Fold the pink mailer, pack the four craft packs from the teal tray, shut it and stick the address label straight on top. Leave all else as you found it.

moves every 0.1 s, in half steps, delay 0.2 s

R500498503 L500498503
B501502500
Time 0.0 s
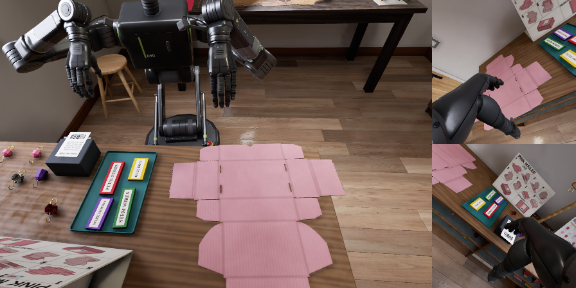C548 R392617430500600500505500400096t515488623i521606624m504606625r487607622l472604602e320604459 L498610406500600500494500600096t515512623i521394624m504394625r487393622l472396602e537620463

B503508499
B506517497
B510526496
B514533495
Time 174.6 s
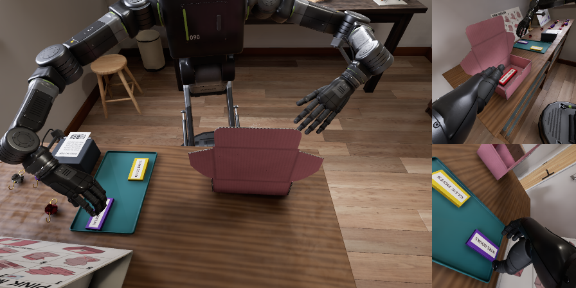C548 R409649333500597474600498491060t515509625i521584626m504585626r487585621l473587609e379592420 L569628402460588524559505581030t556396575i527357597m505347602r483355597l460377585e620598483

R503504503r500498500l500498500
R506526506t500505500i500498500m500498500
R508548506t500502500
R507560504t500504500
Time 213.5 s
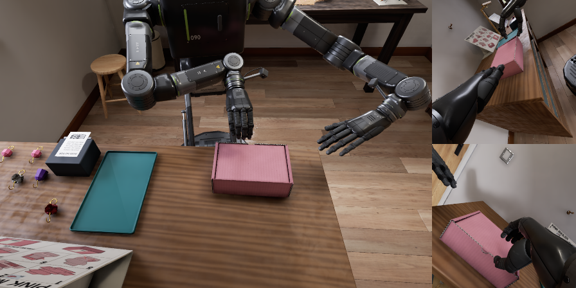C548 R516638389505587450512450414040t515520624i521574625m504574625r488575622l472577610e439607406 L596646381480598493592521533030t556396575i527356597m505347602r482355597l460377585e609612462

R348496513456510498500t500502500i500497500r500497500l500497500e359566555
R344498517459510498500t500499500i500499500m500499500r500497500e346564579
R347500522468508498500t500506499i500497499m500499499e338550603
R347504531477506500500t500499500i500499500m500499500e331534632
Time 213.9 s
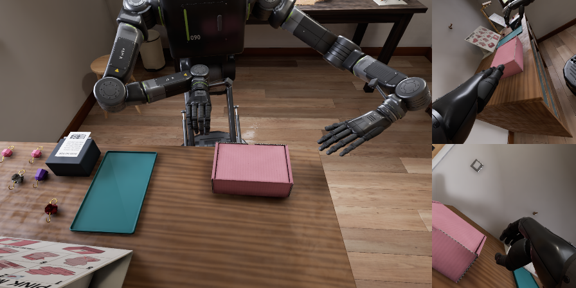C548 R484636390502566425505425434028t515525624i521568625m504567626r488568622l472571610e413615411 L596646381480598493592521533030t556396575i527356597m505347602r482355597l460377585e609612462

R349504531483504500500t500503500i500497500m500498500e339500644
R351506530486504500500t501507498i500496499m500497499e355456632
R354506535486502500500t500500501i499500500m501500500e376418611
R352506545486502500500t500498501i500502500m500501500e398398604
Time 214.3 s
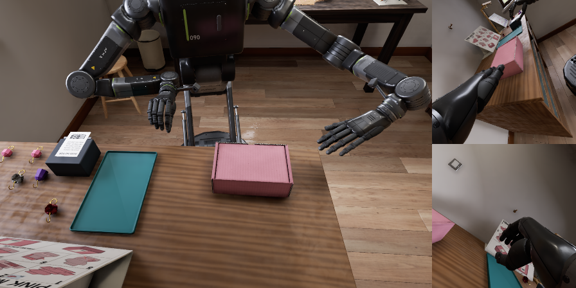C548 R457636395500555417502417445025t515526624i521566625m504567625r488568622l472570610e378621436 L596646381480598493592521533030t556396575i527356597m505347602r482355597l460377585e609612462

R351508549489504500500i500503501e417390599
R353506549489504500500e440390588 L499498501
R352508548489504500500
R355508545487504498500
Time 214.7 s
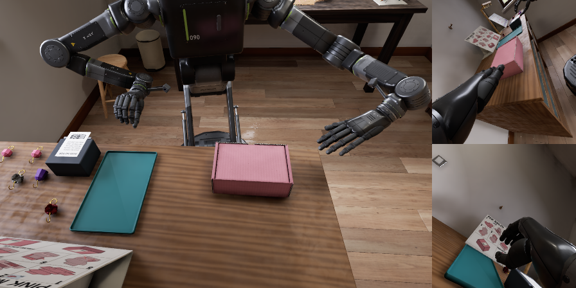C548 R426637403499547412501412453024t515527624i521566625m504566625r488568622l472570610e356601458 L596646381480598493592521533030t556396575i527356597m505347602r482355597l460377585e609612462

R353508544487504498500
R356510538489504500500
R375536526490502501500
R404558515492502500500
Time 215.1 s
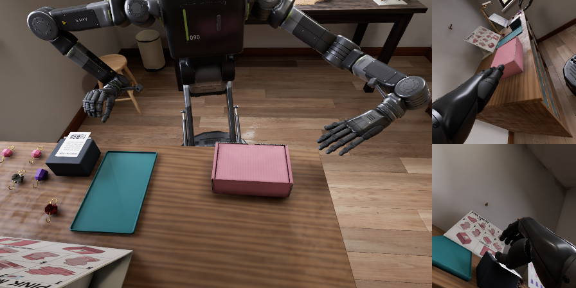C548 R391639414497538408499408462025t515527624i521567626m504567625r488568622l472570610e349581472 L596646381480598493592521533030t556396575i527356597m505347602r482355597l460377585e609612462

R446546505
R480520500
hold
hold
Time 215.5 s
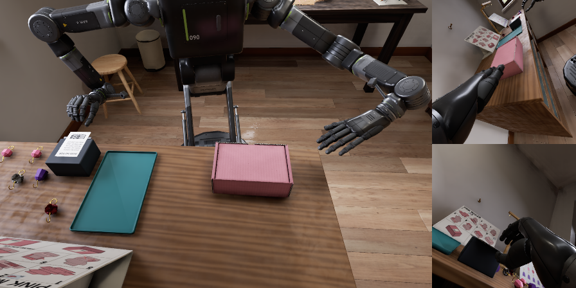C548 R374647417497534406499406466025t515527624i521567626m504567625r488568622l472570610e349582472 L596646381481598493592521533030t556396575i527356597m505347602r482355597l460377585e609612462

R503498497500502500500
R502500487t500501500i500498500m500499500r500499500l500498500
R503504469500502500500
R505506453t500502500m501500500r500497500l501497499
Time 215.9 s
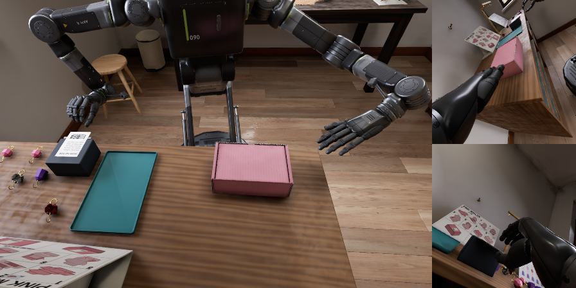C548 R374647417496534406499406466025t515527624i521567626m504567625r488568622l472570610e349583472 L596646381481598493592521533030t556396575i527356597m505347602r482355597l460377585e609612462

R507506449500502500500t500507499i500497499m500499500r500498500
R505504453t500501500i500499500m500501500r500498500l500498500
R502500462t500504499i500497500m500499500
R499498476t500499500i500499500m500498500r500499500
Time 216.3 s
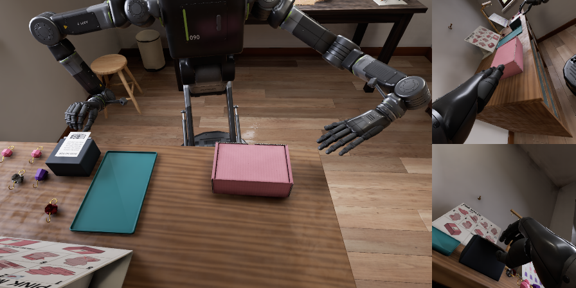C548 R375649407495534406498406466019t515531624i521564625m504566625r488565622l473566609e350585471 L596646381481598493592521533030t556396575i527356597m505347602r482355597l460377585e609612462

R499498487t500502500m500499500
Rt500506499i500498499m500499500
Rt500499500i501500500
Rt500504499i500497500m500498500r500494500l500495500
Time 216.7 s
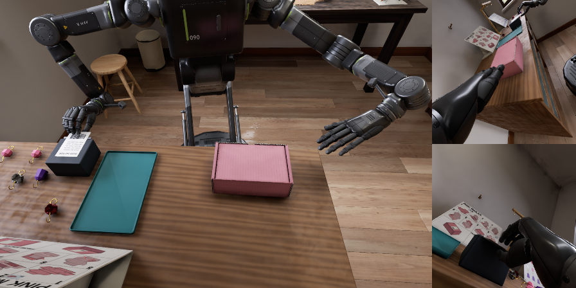C548 R375649403495534406498406466017t515532624i521562625m504565625r488564622l472566609e350586470 L596646381481598493592521533030t556396575i527356597m505347602r482355597l460377585e609612462

Rt500501501m500496500r500495500l500494500
Ri500497500m500496500r500495500l500494500
Rt500501501i500497500m500495500r500495500l500494500
Rt500504500i500497500m500495500r500495500l500494500
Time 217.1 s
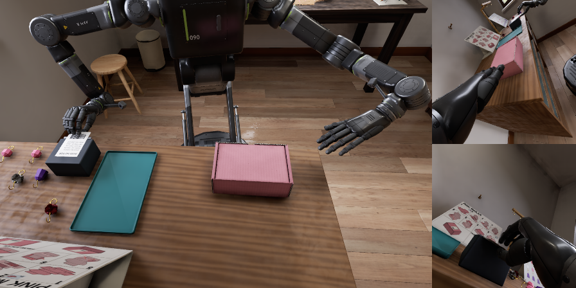C548 R375649403495534406498406466010t515536624i521560625m504562625r488559622l472561609e350586470 L596646381481598493592521533030t556396575i527356597m505347602r482355597l460377585e609612462

Ri500496500m500495500r500495500l501495500
Rt499505500i500496500m500495500r500496500
Rt499504500i500496500m500495500r500497500
Rt500504500i500496500m500495500r500499500
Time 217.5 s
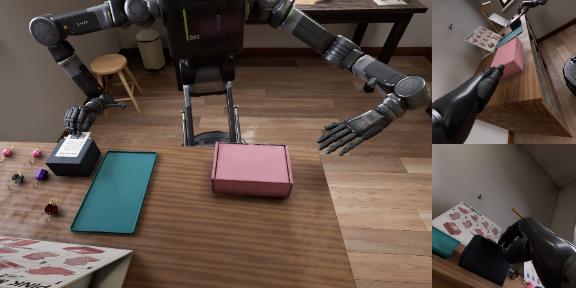C548 R375649403495534406498406466002t516539624i521556625m504556625r488553622l472554610e350586470 L596646381481598493592521533030t556396575i527356597m505347602r482355597l460377585e609612462

R500500500t500506498i500498499m500499499r500498499l500498500
Rt501514495i499495498m500497498r500497499
Rt502521491i499491496m500495497r500496498
R500492503t502522491i499490496m500494497r501496498
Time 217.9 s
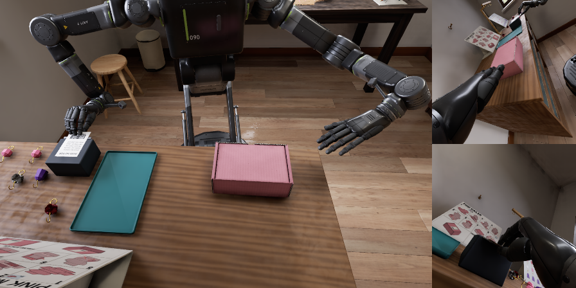C548 R375649403495534406498406466000t515540625i521554625m504554626r487552622l473552610e350586470 L596646381480598493592521533030t556396575i527356597m505347602r482355597l460377585e609612462

R501482507i499489496m501493497r501495498l500499500
R501472513
R501470518i499488495m501493497r501497499
R501470518i500487494m500493496
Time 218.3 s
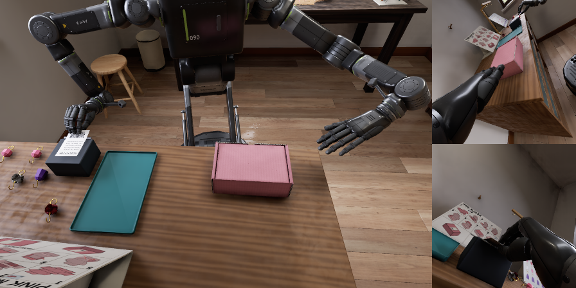C548 R375646403495534406498406466000t515543624i520554625m504553625r488551621l473551610e350584470 L596646381481598493592521533030t556396575i527356597m505347602r482355597l460377585e609612462

R501472518
R501468516
R501458510
R501450507
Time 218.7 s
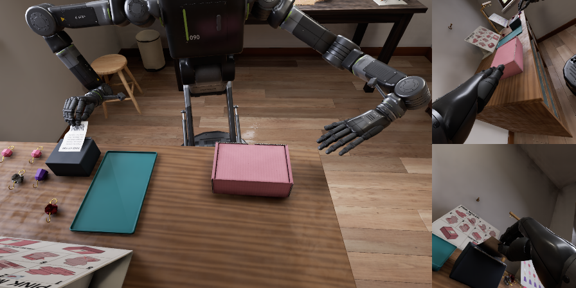C548 R375640408495534406498406466000t515544624i522554625m504553625r488549621l473550610e349578473 L596646381481598493592521533030t556396575i527356597m505347602r482355597l460377585e609612462

R501446504e501452535
R501456504
hold
R500496500
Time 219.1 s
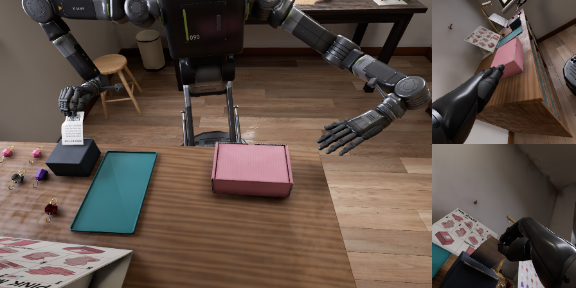C548 R375630409495534406498406466000t515544624i522554625m504553625r488549621l473550610e349570479 L596646381481598493592521533030t556396575i527356597m505347602r482355597l460377585e609612462

hold
hold
hold
hold
